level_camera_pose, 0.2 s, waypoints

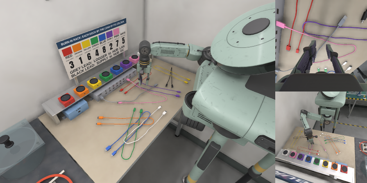R 38 653 816, 0 100 0, 97 0 -25, 31. Base. Camera 1582, 0 67 74, 100 1 0
R509663454500600500597500475031 B500500500

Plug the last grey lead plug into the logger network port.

R516663458500600500592500460031
